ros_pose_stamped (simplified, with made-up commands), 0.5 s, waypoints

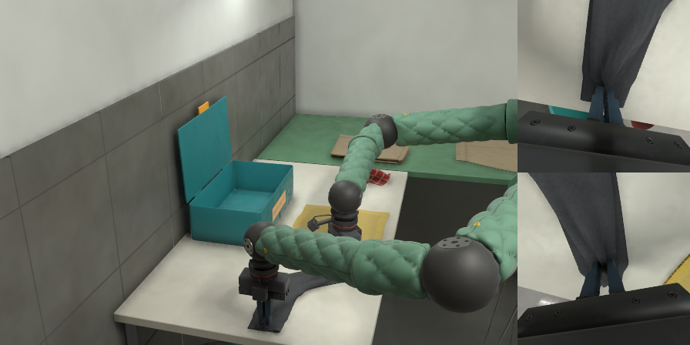R 557 292 20, 0 0 -100, 71 -71 0, 13. L 641 593 19, 0 -1 -100, -98 -18 0, 4. Base. Camera 92 1622 855, 44 -82 -37, -88 -47 -3
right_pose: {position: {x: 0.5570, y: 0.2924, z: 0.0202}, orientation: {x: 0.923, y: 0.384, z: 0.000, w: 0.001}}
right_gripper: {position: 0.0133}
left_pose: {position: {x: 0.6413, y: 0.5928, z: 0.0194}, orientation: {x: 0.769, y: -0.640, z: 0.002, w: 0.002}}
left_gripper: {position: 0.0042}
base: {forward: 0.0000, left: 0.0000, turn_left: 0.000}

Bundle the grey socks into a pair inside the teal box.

right_pose: {position: {x: 0.5562, y: 0.2919, z: 0.0228}, orientation: {x: 0.923, y: 0.384, z: 0.000, w: 0.001}}
right_gripper: {position: 0.0520}
left_pose: {position: {x: 0.6411, y: 0.5928, z: 0.0218}, orientation: {x: 0.769, y: -0.640, z: 0.001, w: -0.001}}
left_gripper: {position: 0.0523}
base: {forward: 0.0001, left: 0.0001, turn_left: 0.000}
